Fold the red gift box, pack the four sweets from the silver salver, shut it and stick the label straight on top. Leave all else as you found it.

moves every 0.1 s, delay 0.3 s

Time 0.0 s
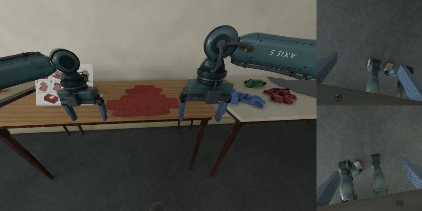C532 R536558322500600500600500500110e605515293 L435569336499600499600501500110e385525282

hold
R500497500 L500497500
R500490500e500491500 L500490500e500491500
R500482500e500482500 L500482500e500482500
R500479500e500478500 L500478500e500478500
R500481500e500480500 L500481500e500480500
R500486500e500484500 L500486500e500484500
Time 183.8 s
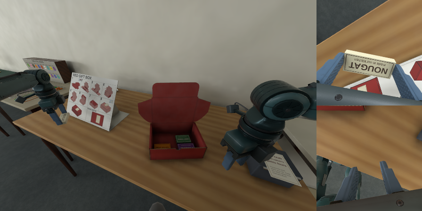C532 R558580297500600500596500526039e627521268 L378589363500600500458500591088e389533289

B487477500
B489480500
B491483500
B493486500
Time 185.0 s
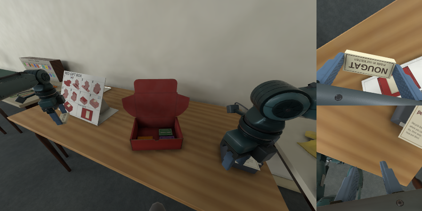C532 R558580297500600500596500526039e627521268 L379589363500600500459500591088e389533289

L561499488500530500500e498494496
L564499487500532500500e502494501
L565500487500533499500e506495506
L566500487500533499500e510497511
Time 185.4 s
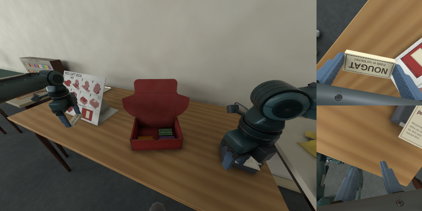C532 R558580297500600500596500526039e627521268 L402589358500600500499500600088e386531285

L566500487499532500500e515496515
L565500488499532500500e519495518
L565499492500533499500e525495522
L565499497500534499500
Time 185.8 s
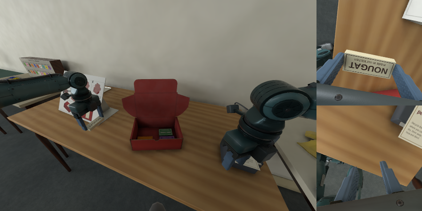C532 R558580297500600500596500526039e627521268 L431589352500600500547500588088e390529289

L565500506500533500500
L564500514500533500500
L562500521500533500500e555502528
L558502524501531500500e557502523
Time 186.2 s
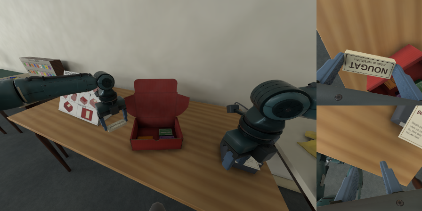C532 R558579297500600500596500526039e627521268 L460589351500600500584500554088e405528300

L546512520501525499500
L531525514501517499500
L515536508501508500500
L504540504
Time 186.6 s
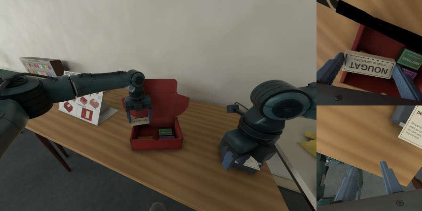C532 R558580297500600500596500526039e627521268 L483590359500600499599500514088e423529309

L499536501
L499530500
L499524500500500500500
L499518500e502507501
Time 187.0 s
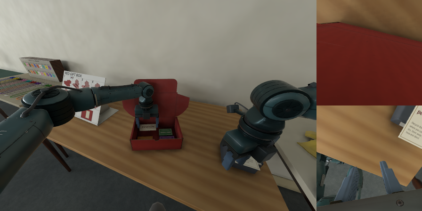C532 R558580297500600500596500526039e627521268 L489607362500600500600500503088e433540313

L499509500e501502501
L500504500500500500510
L500504500500500500509
hold
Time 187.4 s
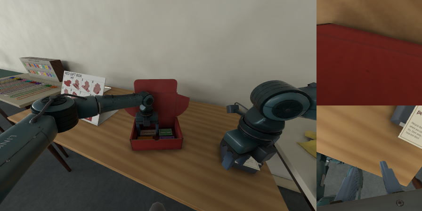C532 R558580297500600500596500526039e627521268 L489615362500600500600500503088e434544313

hold
hold
hold
hold
hold
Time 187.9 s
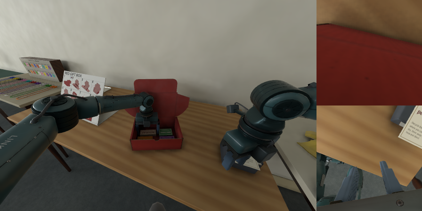C532 R558580297500600500596500526039e627521268 L489615362500600500600500503098e434544313

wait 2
R499496511501494501506 L500487500
R497491524502487502500 L500472500
R495487537503481504500 L500457500
R494484547504475505500 L498448498500502499496e494472497
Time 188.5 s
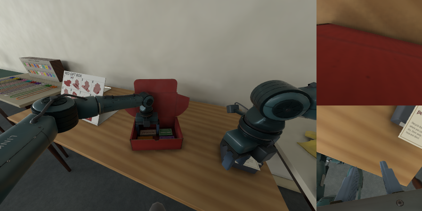C532 R557579299499600500595501530043e627521269 L488613362500600500600500503097e433543313

R493481552505472505500 L490447492504510496500e474470491
R492480554506471505500 L480452483508520493496e453476484
R492480554506470506500 L471461477511529491500e438486475
R493480554506470506500 L467468477513534489496e434497468
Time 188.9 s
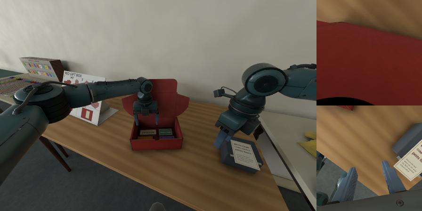C532 R555572318491600504579505561045e622520275 L486592360503600503600497496093e427532311

R493480554506471505500 L465472485514536488500e439508465
R492480554506471505500 L464475495514537488496e450512466
R492481554506471505500 L463479507514537488500e463516472
R492483553505472505500 L462480517514537488496e475516479
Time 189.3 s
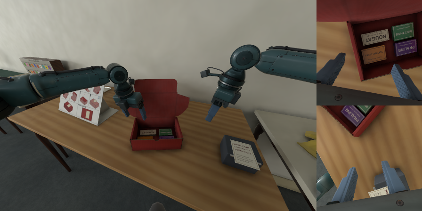C532 R552563342480598505544504590045e615519286 L473577352523596516585488449085e400529298

R486493550504477504500 L461481523514537488500
R480505544503484503500 L463484525514536488496
R480512531502492502500 L473493529513533490500
R484513518 L486501533511527492496
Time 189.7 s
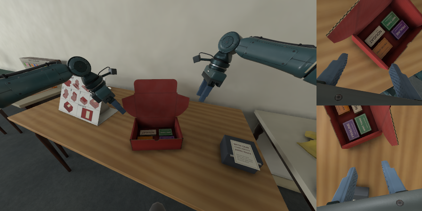C532 R547557365471596502505500600045e599520299 L456567358550585514542490410077e389536289

R492509509501500500500 L502509527507516495500
L511514519503505499496
L509510510
L504503503500500501496
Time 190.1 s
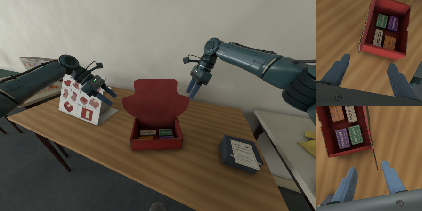C532 R541562374469595501497498600045e587523306 L449567371565576503503501400069e397541297

hold
L500500500500500500496
hold
L500500500501500500496
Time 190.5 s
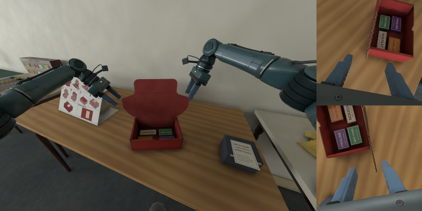C532 R541562374469595501497498600045e587523306 L452569373564577503503502400061e400541299

hold
R500499500 L500500500500500500496
hold
L500500500500500500496
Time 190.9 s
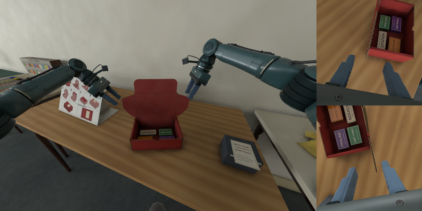C532 R541562374469595501497498600045e587523306 L452569373564577504503503400053e400541299

hold
hold
R498510503499500500487 L507508501499500500487
R495520505498500500500e492506505 L514516502498500500500
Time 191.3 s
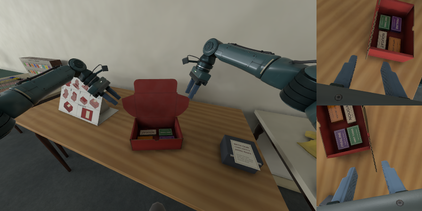C532 R541561374469595501497498600045e587523306 L452569373564577504503503400045e400541299

R493524505 L517519502498500500500
R493521503499500500466 L515517501499500500468
R496512501 L509510500
R499504500
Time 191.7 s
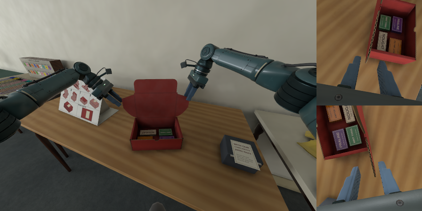C532 R539567376469595499497500600032e586525307 L456574374564577502503501400032e401543300

hold
hold
hold
L500500500500499500500e498496499
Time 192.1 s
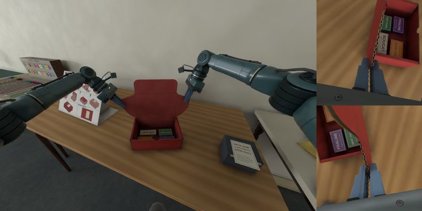C532 R538572376469595499497500600003e585527308 L459577374564577502503500400003e403545301

R500500499500505500500 L500499498500495500500
R500500497500511500500 L500499495499489500500
R499500494500518499500 L501499492499482500500
R498499493499524499500 L502500490498475500500
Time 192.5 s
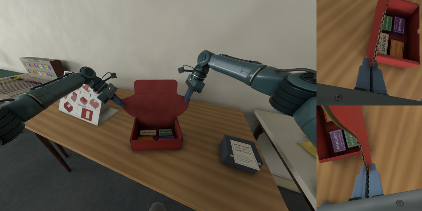C532 R538572376469595500500500600002e586527308 L459578373564577504506500400002e401545300

R497500490499530500500e518489488 L504500487499469500500
R496500488501535500500e518485486 L507500485500466501500e475488476
R495500488502535500500e514485488 L509500485501467500500e485485481
R494500490501532500500e507486491 L510500486501469500500
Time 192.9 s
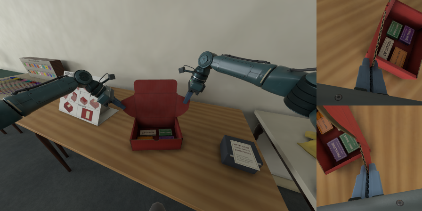C532 R537572373471595510535501594002e593524304 L460578369559577526541500409002e390544290

R493500491502532501500e502485493 L512501487501469499500e500495500
R492501490503532501500e498484494 L513502489502469499500e507510509
R491501491504532502500e495484496 L513503490503468499500e514514517
R489502491505533503500e491484498 L514504492504467498500
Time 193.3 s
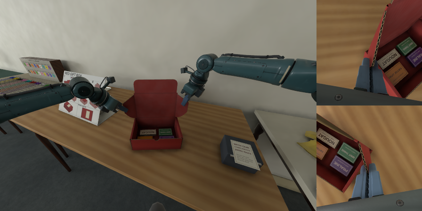C532 R534572368480594526576499565002e597518299 L464578363539575553580502440003e385539285

R489502491506533503500e488483498 L514505493506467497500
R490503491508530504500 L513505494507470496500
R493504491509525504500 L511506494508476496500
R495505492510517504500 L507507494510483497500
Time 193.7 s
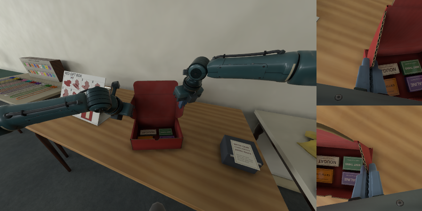C532 R529573364493591540598498521002e593510298 L470579359509570571599502485003e394543295

R497506491511511503500 L504508494511489498500
R499507490513507502500 L501510493513494499500
R500509489515503501500e500496497 L500511493515497500500
R502510489515501500500e500498499 L499512493515499501500e502512500
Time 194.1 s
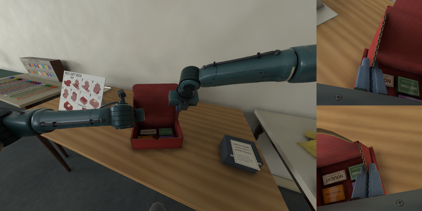C532 R527575360501584554600502494002e591507297 L474581356492557582599498511003e404548302

R502510490514499500500e500503502 L498512493514501501500e501511499
R502510492513497499500 L496511494513503502500e497510496
R503509493511495497500 L495510496511504504500
R504506495507493495500e509512502 L494507497508506505500
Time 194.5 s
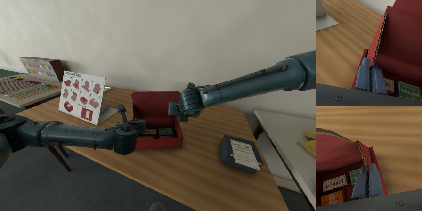C532 R527579355501569573600505494002e591506297 L475586353492537593599495511003e405553302

R504504497504493495523e512514501 L494505498504507505500
R503501499502496497500e508507499 L496503499502504504500
R500500500
hold
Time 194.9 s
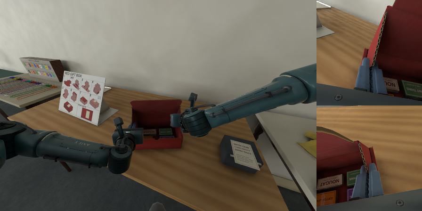C532 R529582353497559581600499505004e594511298 L473589351499525597600501500003e401555299

hold
hold
hold
hold
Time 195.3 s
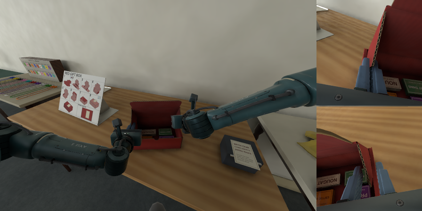C532 R529582353496559581600498506025e595512298 L473589351500524597600502500002e401554299

R501493490
R501484480498500499500
R503474473489496496500
R504467469480492492500
R504465472474489490500e518482473
R503466478471487489540e515501489
